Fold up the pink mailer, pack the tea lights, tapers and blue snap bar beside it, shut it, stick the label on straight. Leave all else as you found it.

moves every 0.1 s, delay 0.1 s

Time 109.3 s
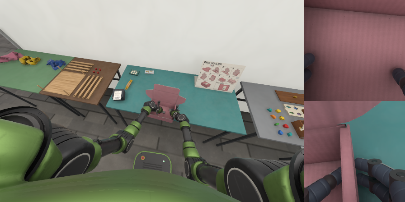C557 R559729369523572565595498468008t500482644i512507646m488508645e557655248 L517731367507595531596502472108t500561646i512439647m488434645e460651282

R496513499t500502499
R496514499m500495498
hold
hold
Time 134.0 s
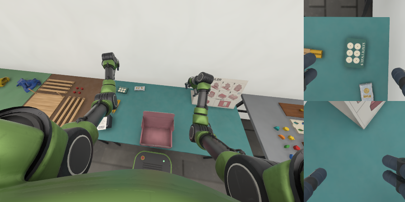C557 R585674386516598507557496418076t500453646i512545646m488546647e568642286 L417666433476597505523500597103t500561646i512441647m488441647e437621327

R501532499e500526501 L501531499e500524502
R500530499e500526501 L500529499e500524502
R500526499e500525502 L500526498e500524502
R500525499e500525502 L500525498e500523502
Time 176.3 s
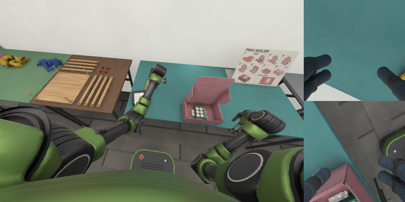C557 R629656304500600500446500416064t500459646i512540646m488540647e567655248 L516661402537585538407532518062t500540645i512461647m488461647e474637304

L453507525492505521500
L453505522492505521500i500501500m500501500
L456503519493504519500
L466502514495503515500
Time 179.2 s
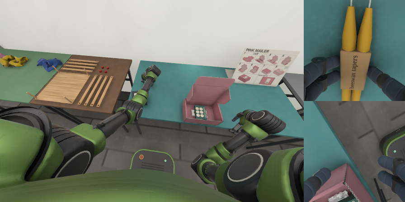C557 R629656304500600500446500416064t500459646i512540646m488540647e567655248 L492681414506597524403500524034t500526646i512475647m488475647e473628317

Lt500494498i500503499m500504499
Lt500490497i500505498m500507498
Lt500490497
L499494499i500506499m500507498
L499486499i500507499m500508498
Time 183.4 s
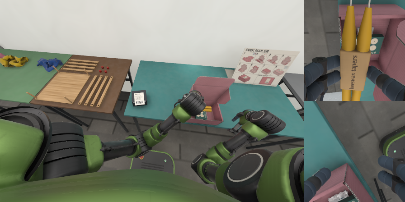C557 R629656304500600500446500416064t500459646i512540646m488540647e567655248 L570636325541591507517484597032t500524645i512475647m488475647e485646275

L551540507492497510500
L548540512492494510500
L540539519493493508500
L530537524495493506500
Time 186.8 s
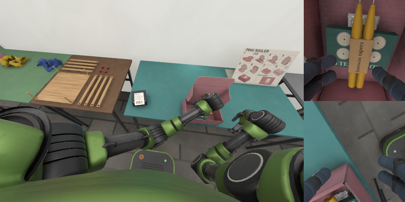C557 R629656304500600500446500416064t500459646i512540646m488540647e567655248 L594662334524597497511500599048t500533645i512468647m488468647e503631282

L490486477492489491500i500499500
L490492481491486489500t500502500i500498500m500498500
L488496485490485488500
L488496487489484487500t500502500i500497500m500497500
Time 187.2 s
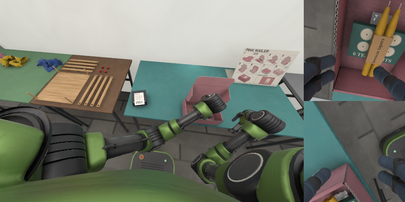C557 R629656304500600500446500416064t500459646i512540646m488540647e567655248 L591655326533594494500507600051t500535645i512467647m488467647e500635280

L488495488489484487500t500502500i500498500m500498500
L488494488489483487500t500503500i500497500m500497500
L487493489489483488500i500498500
L487492491489483488500t500503500i500497500m500497500
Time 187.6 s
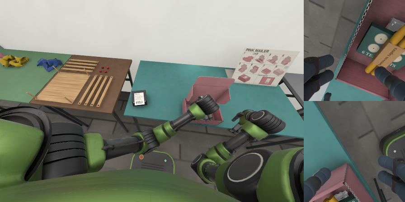C557 R629656304500600500446500416064t500459646i512540646m488540647e567655248 L588653322549587490483521596055t500537645i512464647m488464647e494640277

L487491492489484488500i500498500m500498500
L487491493490483488500t500502500i500498500m500497500
L487490494490483488500i500498500m500498500
L486490495490483488500t500502500i500497500m500497500
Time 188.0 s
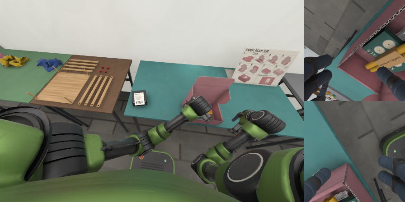C557 R629656304500600500446500416064t500459646i512540646m488540647e567655248 L584650320563577491468536588060t500539645i512462646m488462647e488644276

L486489496489483488500t500502500i500498500m500498500
L486490497489483489500t500503500i500497500m500497500
L486489498489482489500m500498500
L486489500489482489500t500503500i500497500m500497500
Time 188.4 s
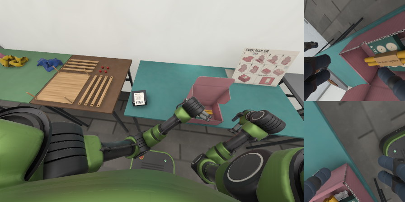C557 R629656304500600500446500416064t500459646i512540646m488540647e567655248 L580647318574567496457552574065t500541645i512460646m488459647e482647274

L486489501489482489500m500498500
L486489502490482490500t500503500i500497500m500497500
L485490503490482490500i500498500m500498500
L485490504490482490500t500503500i500497500m500497500
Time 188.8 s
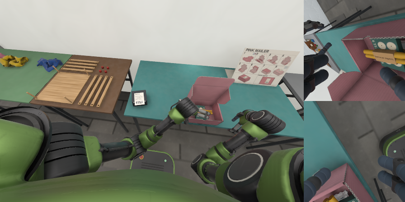C557 R629656304500600500446500416064t500459646i512540646m488540647e567655248 L576643319582557505451566557070t500544645i512457646m488457647e477649272

L485490505489482490500i500498500m500498500
L485490506489482490500t500503500i500497500m500497500
L486490507489482490500t500502500m500498500
L485492508490482491500t500502500i500497500m500497500
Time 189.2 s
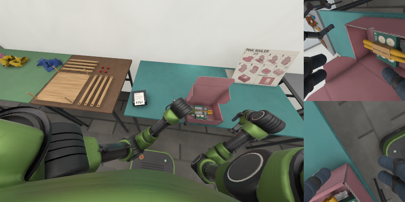C557 R629656304500600500446500416064t500459646i512540646m488540647e567655248 L571639321586548517449578537076t500547645i512454647m488454647e473651271

L485492509490481491500i500498500m500498500
L485493510490481491500t500503500i500497500m500497500
L485493510489481491500i500498500
L485494511489481491500t500503500i500497500m500497500
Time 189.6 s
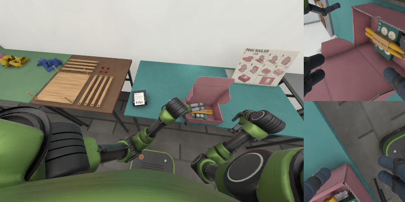C557 R629656304500600500446500416064t500459646i512540646m488540647e567655248 L567637325585542530452586515080t500549645i512452647m488452647e470652270

L485494512489481492500i500498500
L485495513489481492500t500503500i500497500m500497500
L485496513489481492500t500502500i500498500m500498500
L486497513490481492500t500503500i500497500m500497500
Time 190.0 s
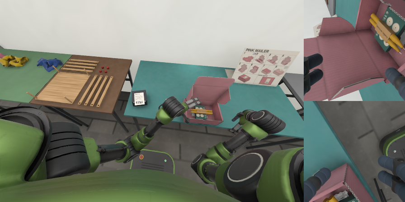C557 R629656304500600500446500416064t500459646i512540646m488540647e567655248 L562635330581539544460591493086t500552645i512449647m488449647e468652269

L486497514490481492500m500498500
L486498515490481492500t500503500i500497500m500497500
L485499515489481492500t500502500i500498500
L486500515489481492500t500502500i500497500m500497500
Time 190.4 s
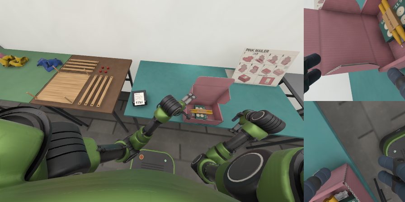C557 R629656304500600500446500416064t500459646i512540646m488540647e567655248 L557634335573538557472593474091t500555645i512447647m488447647e467652270

L486500515489481492500i500498500
L486501516489481493500t500503500i500497500m500498500
L486501516489481493500t500502500i500498500
L487502515489481493500t500503500i500498500m500498500
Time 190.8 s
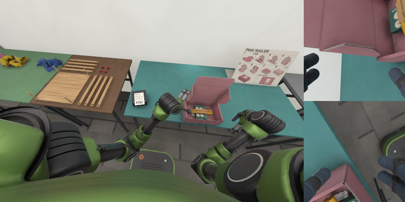C557 R629656304500600500446500416064t500459646i512540646m488540647e567655248 L552634341562540567489590457095t500557645i512444647m488444647e467652271

L487502515489480493500
L487503516489480493500t500503500i500498500m500497500
L488503516488481493500t500502500i500498500
L488504516488481493500t500503500i500497500m500497500
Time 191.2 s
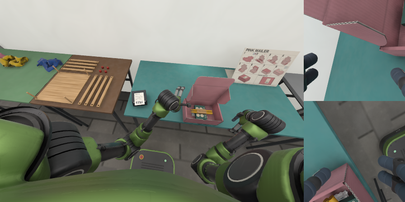C557 R629656304500600500446500416064t500459646i512540646m488540647e567655248 L548636347549545575507583445100t500559646i512442647m488442647e468651273

L488504515489481493500t500502500
L489504515489481493500t500502500i500497500m500497500
L489505515489481493500
L490504515488481493500t500502500i500497500m500497500
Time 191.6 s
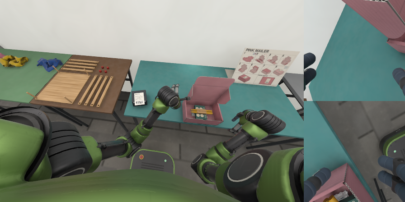C557 R629656304500600500446500416064t500459646i512540646m488540647e567655248 L544637352536552577527574438105t500562646i512440647m488439647e470650276

L490505515488481493500
L491505514488481493500t500503500i500497500m500498500
L491504515488481494500t500502500
L492504514488481494500t500502500i500498500m500498500
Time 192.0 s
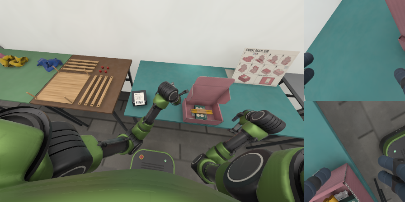C557 R629656304500600500446500416064t500459646i512540646m488540647e567655248 L541640358523561576547561437111t500564646i512437647m488437647e472649280

L492504514488481494500
L492504514488481493500t500502500i500498500m500497500
L493503514487482493500
L493502514487482493500t500502500i500498500m500498500
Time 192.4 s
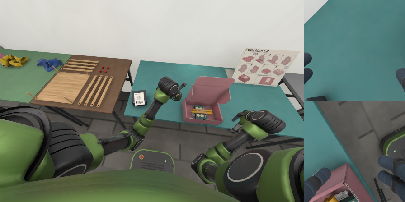C557 R629656304500600500446500416064t500459646i512540646m488540647e567655248 L538642363511571570565548441115t500567645i512434647m488434647e474647284

L494502513487482493500
L494501513488482493500t500502500i500498500m500498500
L495501513487482493500
L495500514487482494500t500502500i500498500m500498500
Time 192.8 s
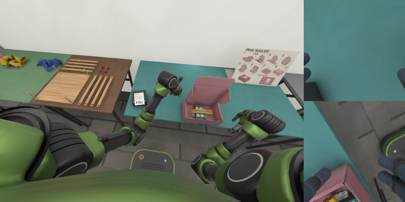C557 R629656304500600500446500416064t500459646i512540646m488540647e567655248 L536643367503580560580534451120t500569645i512432647m488432647e476644290

L496499513487482494500
L496498513487482494500t500502500i500498500m500498500
L497496513487482493500
L497495513487482493500t500502500i500498500m500498500
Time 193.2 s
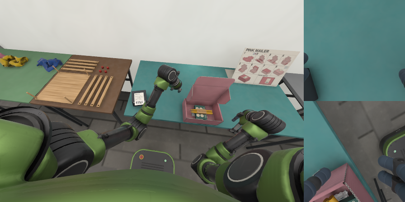C557 R629656304500600500446500416064t500459646i512540646m488540647e567655248 L535643372497589546591521465124t500571645i512430647m488430647e478640296

L498494513487482493500
L497494513486482493500t500502500i500498500m500499500
L498492514486483493500i500499500m500499500
L498490514486483493500t500502500i500499500m500498500
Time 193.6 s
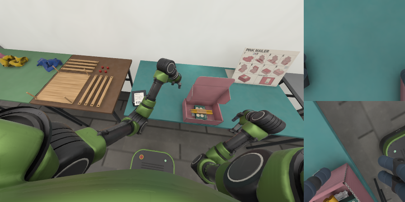C557 R629656304500600500446500416064t500459646i512540646m488540647e567655248 L534642376496595530598509483126t500573645i512427647m488428647e479636303

L498490513487484493500i500499500m500499500
L498491511489486494500
L498494507493490496500
L499496503496495497500
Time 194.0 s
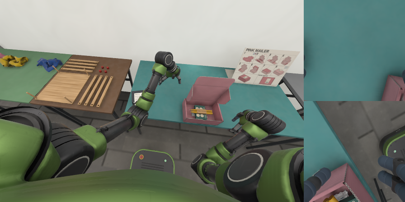C557 R629656304500600500446500416064t500459646i512540646m488540647e567655248 L534639381499599514600500502126t500575645i512426646m488426647e480631310

L499498501498498499500
hold
hold
hold
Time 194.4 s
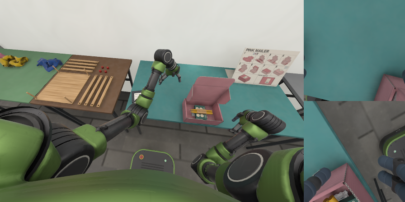C557 R629656304500600500446500416064t500459646i512540646m488540647e567655248 L534638382501599510600498507126t500575645i512426646m488426647e480629312

R499498499 L499498499
R499494499e500495501 L499494499e500495500
R499487499e500488500 L499487499e500488500
R499479499e500480500 L499480499e499480500
R499473499e501475501 L498473498e500475500
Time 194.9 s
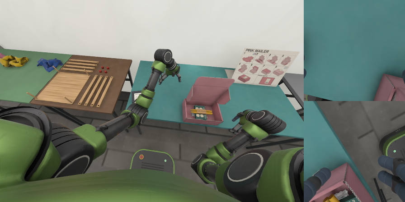C557 R629655304500600500446500416064t500459646i512540646m488540647e567655248 L534638382501599510600499507126t500575645i512426646m488426647e480629312

R499468499e503473503 L498468498e501472502
R499468499e504473503 L498467499e501472502
R499470499e503474502 L499470500e501472502
R499472499e501474501 L499473500e500473501
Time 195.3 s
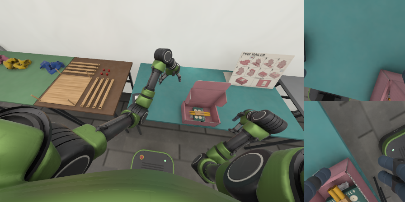C557 R629654304500600500446500416064t500459646i512540646m488540647e568654248 L534637382501599510600499507126t500575645i512426646m488426647e480629312

R499473499e500473501 L499473499e500473500
R498472499e500473500 L499472499e500473500
R498474499e499473500 L499474499e500474500
R498474499e500474500 L499474499e500474500
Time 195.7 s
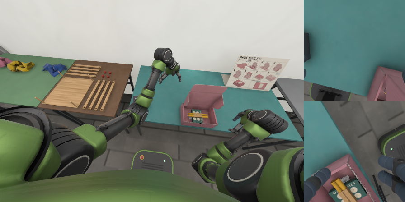C557 R629654304500600500446500416064t500459646i512540646m488540647e568654248 L534636382501599510600499507126t500575645i512426646m488426647e480629312

R499474500e500474501 L499474499e500474500
R499473500e501474501 L499473499e500474500
R499474499e500474500 L499474499e500474500
R499474499e500474500 L499474499e500474500
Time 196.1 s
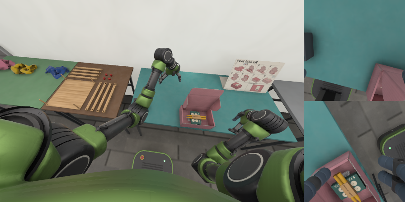C557 R629654304500600500446500416064t500459646i512540646m488540647e568654248 L534636382501599510600499507126t500575645i512426646m488426647e480629312

R499473499e500474500 L498473499e500474500
R499473499e500474500 L498473499e500474500
R499474499e500474500 L498474499e500474500
R499477499e498474498 L499478499e499475499
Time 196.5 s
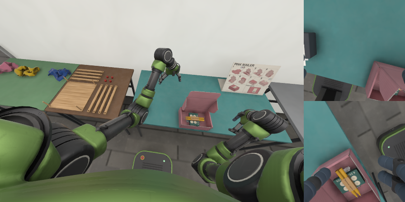C557 R629654304500600500446500416064t500459646i512540646m488540647e568654248 L534636382501599510600499507126t500575645i512426646m488426647e480629312

R499483499e497478498 L499483499e499479498
R499490499e497486498 L499490499
hold
hold
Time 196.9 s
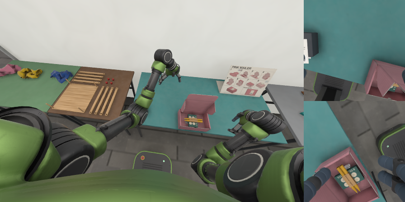C557 R629656304500600500446500416064t500459646i512540646m488540647e567655248 L534638382501599510600499507126t500575645i512426646m488426647e479629312

hold
B499498500
B496490500
B492477500
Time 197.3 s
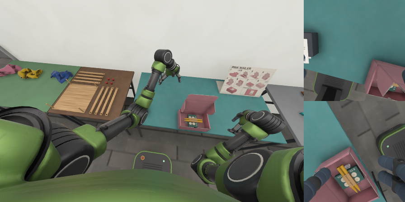C557 R629656304500600500446500416064t500459646i512540646m488540647e567655247 L534638382501599510600499507126t500575645i512426646m488426647e480629311

R501499497 B487463501
B483453501
B480447500
B480445500
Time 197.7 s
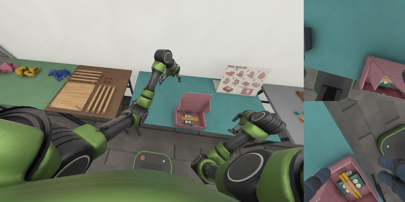C558 R630655303501600500446500416064t500459646i512540646m488540647e569655246 L535638381501600510600498507126t500575645i512426646m488426647e482629310

B481447500
B483453501
B486463500
B491476500
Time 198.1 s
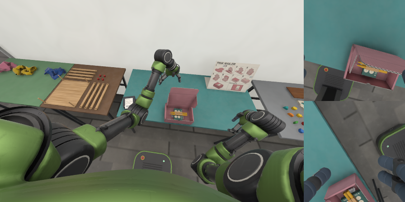C557 R628656304500600500446500416064t500459646i512540646m488540647e565655248 L533638382500599510600499507126t500575645i512426646m488426647e478629312

hold
hold
hold
hold
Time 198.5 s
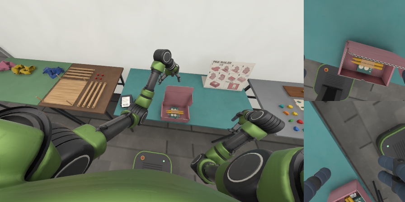C557 R627656305500600500446500416064t500459646i512540646m488540647e565655249 L533638382500599510600499507126t500575645i512426646m488426647e477629313

hold
hold
hold
hold
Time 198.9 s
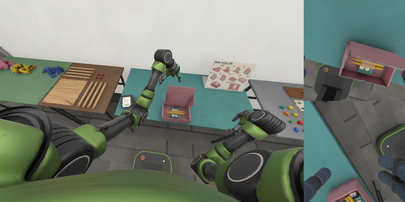C557 R629656304500600500446500416064t500459646i512540646m488540647e567655247 L534638381501599510600499507126t500575645i512426646m488426647e480629311

hold
hold
hold
hold
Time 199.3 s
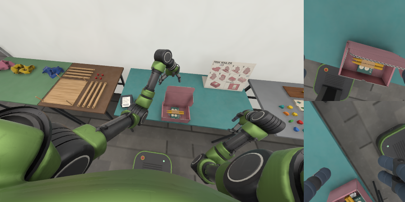C557 R629656304500600500446500416064t500459646i512540646m488540647e567655248 L534638382501599510600499507126t500575645i512426646m488426647e479629312

hold
R508511515496494500500t500497500i500503500m500504500 L500513500
R516523532491487500500t500496500i500504500m500505500 L499527502
R521532546488482501500t500494500i500506500m500507500 L499540503
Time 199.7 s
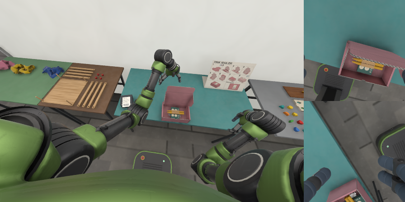C557 R629656305500600499447499415065t500459646i512540647m488540647e567655248 L534639382501599510600499507126t500575645i512426646m488426647e479629312

R520533549487480501500t500496500i500504500m500503500 L499540501501500499500
R517532548488480500500t500494500i500507500m500506500 L498532487
R513530547488480500500t500496500i500504500m500504500 L496521469
R508527545489480500500t500493500i500507500m500507500 L494512454502500500500
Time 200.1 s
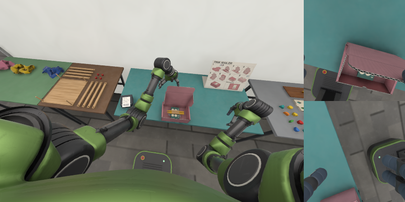C558 R637668320500599484468485407076t500453646i512546647m488546647e576651259 L534652382501599510600498507126t500575645i512426646m488426647e477634306

R504525544489480500500t500496500i500504500m500504500 L493510446504500500500
R501524544490479500500t500493500i500507500m500507500 L493512445506500500500
R499524544490479500500t500496500i500504500m500504500 L493516446507500499500
R496522542490479500500t500493500i500507500m500507500 L494520448507501499500
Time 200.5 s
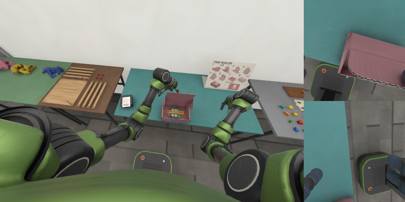C557 R639677336505595471491471405088t500447646i512552647m488552647e583646272 L532657366501599515600498507126t500576645i512426646m488426647e472644293

R493520541490479500500t500496500i500504500 L494525449508501499500
R489518539491479501500t500493500i500507500m500507500 L494529451508500499500t500499501
R486516537491479501500t500496500 L494532453509500499500
R483515534491479501500t500493500i500507500m500506500 L494536457508500500500
